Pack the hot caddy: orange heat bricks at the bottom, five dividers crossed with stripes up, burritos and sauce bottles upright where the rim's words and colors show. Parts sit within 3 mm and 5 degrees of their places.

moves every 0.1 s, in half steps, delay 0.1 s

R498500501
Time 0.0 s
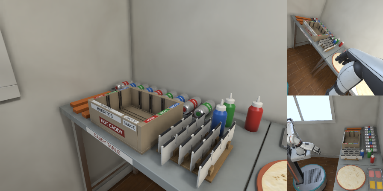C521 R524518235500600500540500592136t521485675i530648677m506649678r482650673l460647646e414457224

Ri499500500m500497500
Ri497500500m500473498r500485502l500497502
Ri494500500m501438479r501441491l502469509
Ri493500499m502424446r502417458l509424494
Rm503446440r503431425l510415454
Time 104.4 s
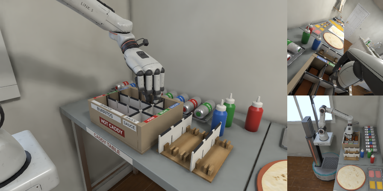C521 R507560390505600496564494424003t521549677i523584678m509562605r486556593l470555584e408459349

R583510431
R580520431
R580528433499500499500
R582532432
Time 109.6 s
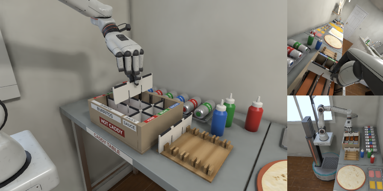C521 R488547407509600500565494424000t521556677i523577679m509563593r486559583l470558575e400458346

R500500497
hold
R500500500500500500500
R500512500497500497500
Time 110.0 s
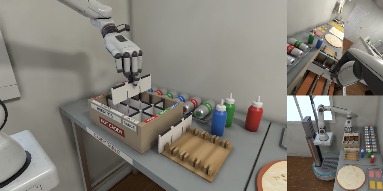C521 R487548407508600501565496424000t521556677i523577679m509563593r486559583l470558575e400458346

R499522501494502494500
R499526501
R499522499
R497520494
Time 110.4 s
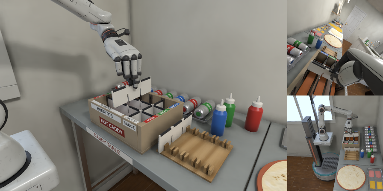C521 R487552408511599498564492423000t521556677i523577679m509563593r486559583l470558575e402458348

R497520494
R499520499t501506499
R501522501497500503500
R504530501494500506500
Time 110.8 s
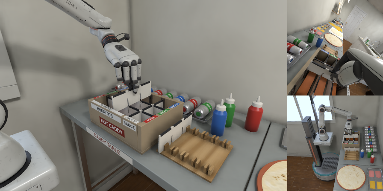C521 R487557407511599498564492424000t521556677i523577679m509563593r486559583l470558575e402459349

R506538503493500507500
R503546503
R501550501
R499544499
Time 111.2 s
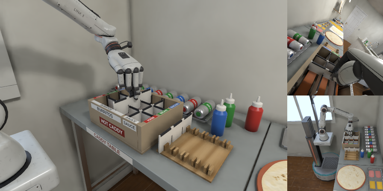C521 R488565408507600494564491424000t521556677i523577679m509563593r486559583l470558575e406460355

R499534496t501505498i501495498
R500518497t500501500i500499500
R499506499t500499500i500501500
R499500499t500498500i500501500
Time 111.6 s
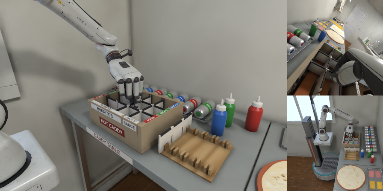C521 R488573408507600494564491424000t521556677i523577679m509563593r486559583l470558575e408461358

Rt500498500i500502500
Rt500497500i499502500
Rt500494500i499506500m500499502r500499502l500499502
Rt500496500m500497505r500498506
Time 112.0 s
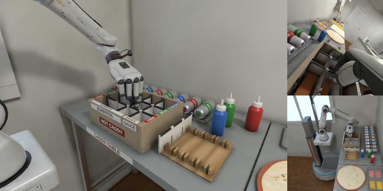C521 R488573408507600494564491424000t521553677i523579679m509563593r486559583l470558575e408461358

Rm500498506r500499506l500499502
R500498497i500501500m500498506r500499506l500499502
Rm500500503l500499502
R500498497t500500499m499500503r500500503l500500502
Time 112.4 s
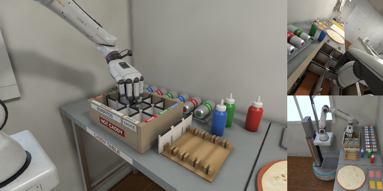C521 R488573408507600494564491424002t521549677i522584679m509560600r486557589l469557578e408461358

Rm499500503r500500503l500500502
Rm500500503l501500502
Rm500501502l501500502
R500482497m500502502l500500502
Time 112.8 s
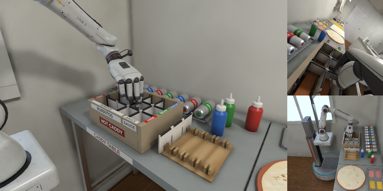C521 R488573408507600494564491424002t521549676i522584679m509560604r486557593l469556581e408461358

R500456497l500500503
R516438485503500503500
R542438465506500506500l501499501
R566450445508498509500l501499501
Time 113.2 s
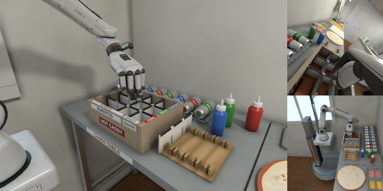C521 R490564406506600496564493424003t521549676i522584679m509562605r486557594l469556584e406460354

R579466435510498510500
R583482431508500511500
R585492432510500510500
R586500431510500510500
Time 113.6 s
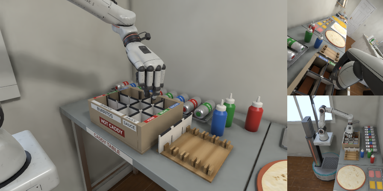C521 R507557393497600503565504424003t521549676i522584679m509562605r486557594l470555585e408459349

R583506431508500509500
R580522433508498509500
R573540440508498506500
R553554457506500503500
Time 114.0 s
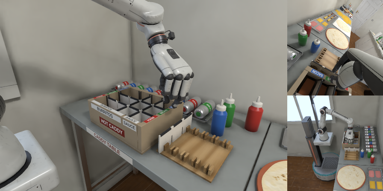C521 R524560379488599510565516426003t521549676i522584679m509562605r486557594l470555585e417461348

R523560481
R501546496
R496522501
hold
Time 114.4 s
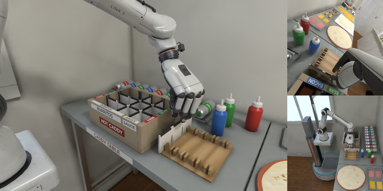C521 R529571375487598512565518426003t521549676i522584679m509562605r486557594l470555585e424464349

hold
R497500500500500500500
hold
R499502499
R497514500
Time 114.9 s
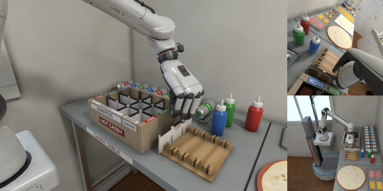C521 R529571375487598512565517426003t521549676i522584679m509562605r486557594l470555585e424464349

R496528501
R497534500
R499528499t500502500i500495499
R499518499t500504500i500493499
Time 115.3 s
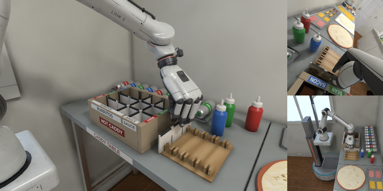C521 R529576375487598512565517426003t521549676i522584679m509562605r486557594l470555585e425464350

Ri501494500
Rt500504500i500496500
R499498499t500503500i500495500
Rt500499500i500498500
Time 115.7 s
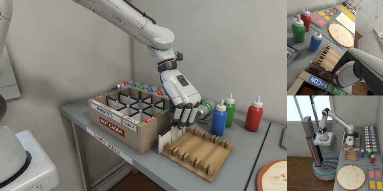C521 R529579375487598512565517426000t521553676i523577679m509562605r486557594l470555585e426465350

Rt501503499i501495498m500500499r499500499l500500499
Rt501505498i501495497m500499495r500500496l500500496
Rt501507498i501495498l501500496
R497492500m500500495r500500496l501501496
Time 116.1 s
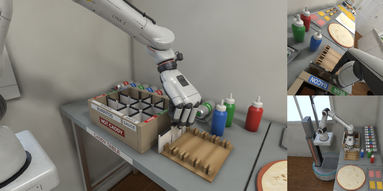C521 R529579375487598512565517426000t521553676i523575678m509562604r486557592l470556583e426465350

R497474500i501494499m500500495r500500496l501501496
R499452499t500505499r500500496
R499430499m500500496r500501496l500501497
R499414499
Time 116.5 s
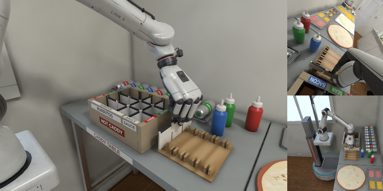C521 R529574375487599512565517426000t521553676i523575679m509562597r486557587l470557578e424464349

R499402499m500501497r499501498l500501498
R493404504r499502498
R470420524499502499500
R444442543497500494500
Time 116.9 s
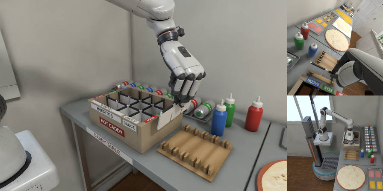C521 R528555375488599512565517426000t521554676i523575679m509562594r486558584l470558575e419462347

R425466558496500493500
R420480564496500493500
R417488567496500493500
R415492565496500493500
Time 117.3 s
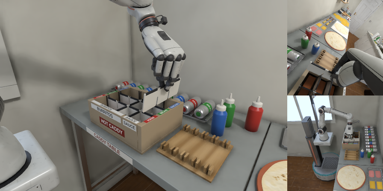C521 R515546387494599509565511425000t521554676i523575679m509563593r486559583l469558575e409459345

R414496566494500494500
R417500567494500494500
R418504565497500494500
R417506564497502494500
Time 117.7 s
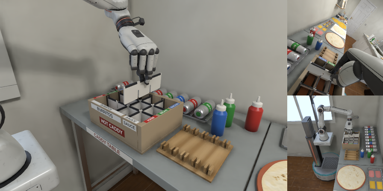C521 R497544401501600505566503425000t521554676i523575679m509563593r486559583l469558575e402458345

R415506565497502494500
R423508561496500496500
R438512548496500496500
R458514535
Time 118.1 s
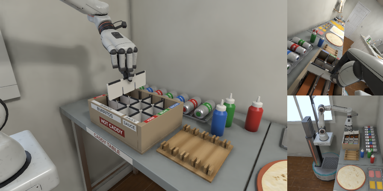C521 R480545415507600502565497424000t521554676i523575679m509563593r486559583l469558575e401458348

R480508517
R494504503501498501500
R500500497
R500498497501500501500
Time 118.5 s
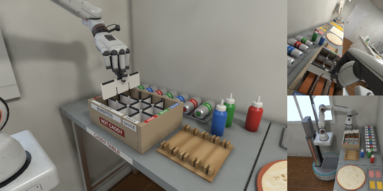C521 R475547420508600501565495424000t521554676i523575679m509563593r486559583l469558575e401459351

R500500497
R500512497500504500500
R500522497500506500500
R501524499500504500500
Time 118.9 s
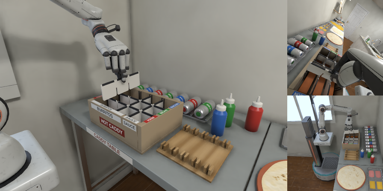C521 R475548419508600501564496423000t521554676i523575679m509563593r486559583l469558575e401459351

R500522497
R496520496
R494520494
R500520497499500501500
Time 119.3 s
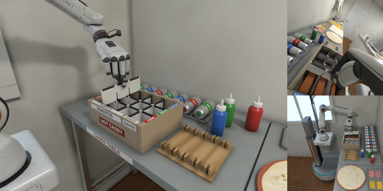C521 R474554419508600501563496422000t521554676i523575679m509563593r486559583l469558575e402459353

R503522500497500503500t502505499r500501499
R506528503494500506500
R504536504493500507500
R503548503
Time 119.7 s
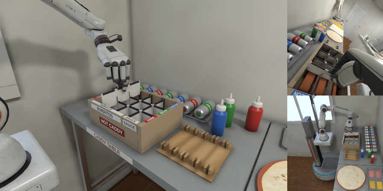C521 R475559419506600498563495422000t522554676i524575679m509563593r486559583l469558575e403460356

R501552499
R500546497
R499534499t501503499i501496499
R499518499t500501500i500499500
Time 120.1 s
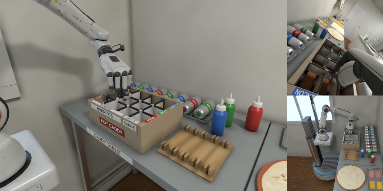C521 R475570420504600496563495422000t522554677i524575679m509563593r486560583l470558575e406462362

R500506497t500499500i500501500
Rt500498500i500501500
Ri500502500
Rt500497500i499503500
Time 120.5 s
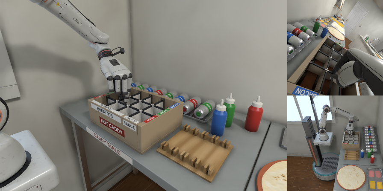C521 R475573420504600496563495422000t521553677i524576679m509563593r486560583l470558575e407462362

Rt500495500i499507499m500500503r500499502l500499502
Rt500497500r500500504l500500504
Rt500499500m500500503r500500505l500499505
R500488497t500499500i499504500m500500503r500500505l500500504
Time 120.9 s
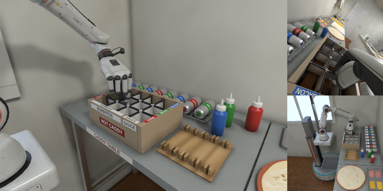C521 R475573420504600496563495422002t521548677i523581678m509563596r486559585l469557577e407462362

R501464499t500493500i498509500m500500503
R514442503501500499500t500487500i499514500m500500503r500500503l500500502
R545438512503498497500t500484500i499517500m500500503r500500503l501500502
R575450520504496496500t500487500i499513500m500500503
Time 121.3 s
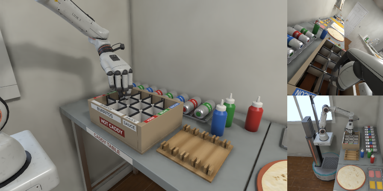C521 R476566420504600497563495422014t521542677i522591678m509563600r486559590l469557581e406462360

R594472526506496494500t500493500m500500503r500499502l501499502
R603490529507496493500i500502500m500500503
R603504529507494493500r500499501
R600512529507494493500m500499502r500499501l500499501
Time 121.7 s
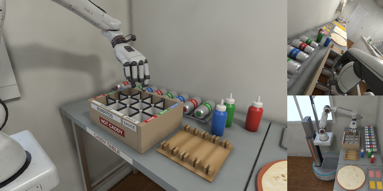C521 R495559426507600501565496424032t521530677i521604678m509563603r486558593l470556584e412464365

R600516529509496492500
R601518527509496492500
R600520529510494493500
R600522529510494493500
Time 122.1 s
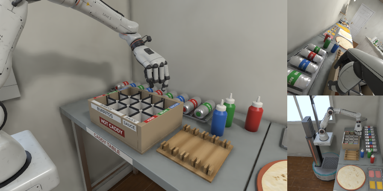C521 R517562433511599506567497426032t521529677i521604678m509562605r486557594l469555585e422471372

R599524527509494492500
R599528527509494492500
R597530528509496492500
R599530530511496492500
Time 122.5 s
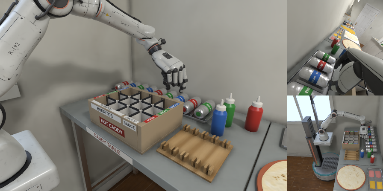C521 R539568439513598511571499429032t521529677i521604678m509562605r486557594l469555585e434480379

R600530529511494492500
R592528526509496492500
R575526522507496493500
R555520516506496494500
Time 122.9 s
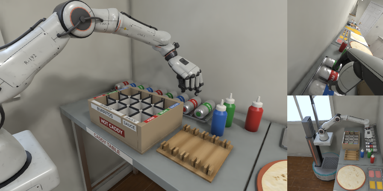C521 R560574446517597517573500431032t521529677i521604678m509562605r486557594l469555585e446495385

R528508506
hold
hold
hold
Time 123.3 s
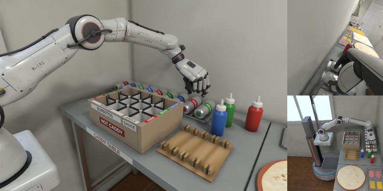C521 R568577448518596520574500433032t521529677i521604678m509562605r486557594l469555585e451501386

hold
hold
R497500500
hold
hold
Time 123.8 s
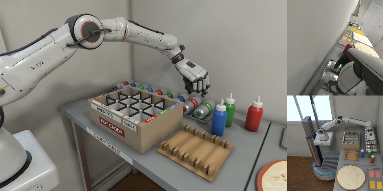C521 R568577448518596520574500433032t521529677i521604678m509562605r486557594l469555585e451501386

R499498499
hold
R499500499
R499518499
R499540499503500500500
R499552499
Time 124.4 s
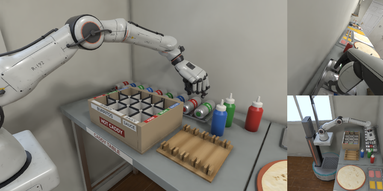C521 R567580449518596520574500433032t521529677i521604678m509562605r486557594l469555585e451502387

R500548497t500502500
R499532499t500505500i500496500
R499516499t500505500
R499502499t501500500i500501500
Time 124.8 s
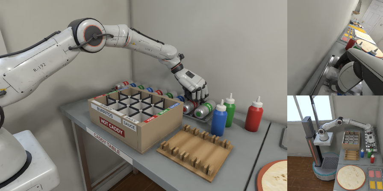C521 R567589449518596521574501433029t521532677i521602678m509562605r486557594l469555585e452504387

Rt501504499i501496499m500500499r500500499l501501499
Rt501509498i501491498m500500496r500500496l501501496
Rt500513498i501487498m500499495
Rt500512498m500500495r500500496l501501496
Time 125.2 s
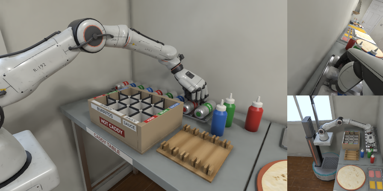C521 R567589449518596521574501433027t522533676i522602677m509562603r486557591l470556582e452504387

Rt501512498i501488498m500500495r500500496l501501496
Rt501512498i501487498m500500496r500500496
R499496499m500500496r500501496l500501497
Rm500500496r499501496l500501497
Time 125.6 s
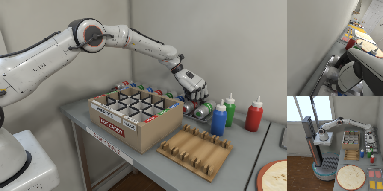C521 R567589449518596521574501433026t521534676i521601678m509561597r486557586l470557578e452504387

Rm500500496r499501496l500501497
Rm500500496r499501496l500501497
hold
R499488496t501513497m500502498r500502498l500501498
